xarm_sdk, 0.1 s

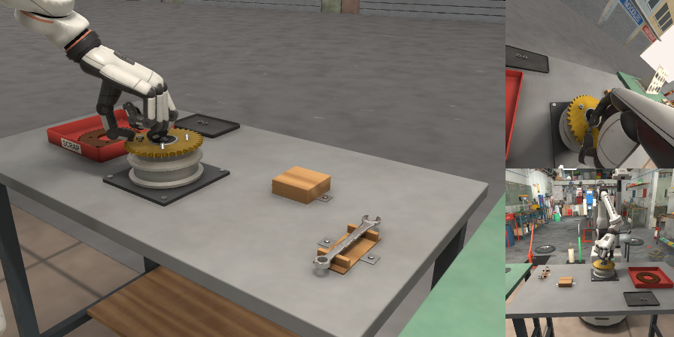R 526 36 82, -2 0 -100, 79 -61 -1, 8, tips 24 46 154, 25 88 157, 9 61 105, -14 57 93, -30 56 84. Base. Camera 18 -751 409, 66 64 -39, 69 -73 -1
arm.set_servo_cartesian([525.6, 35.7, 81.9, -179.2, 0.4, 52.6])
arm.set_gripper_position(48)
arm.move_thumb(24.1, 45.7, 154.2)
arm.move_index(25.0, 88.2, 156.9)
arm.move_middle(9.2, 61.3, 104.7)
arm.move_ring(-13.8, 56.8, 93.2)
arm.move_little(-30.3, 55.7, 84.4)
base.move(0.0, 0.0, 0.0)

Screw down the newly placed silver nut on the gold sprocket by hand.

arm.set_servo_cartesian([526.0, 34.7, 83.6, -179.9, -0.4, 69.3])
arm.set_gripper_position(47)
arm.move_thumb(24.2, 45.3, 154.2)
arm.move_index(24.9, 87.9, 156.9)
arm.move_middle(9.1, 61.5, 105.0)
arm.move_little(-30.0, 55.7, 84.4)
base.move(0.2, -0.1, 0.0)
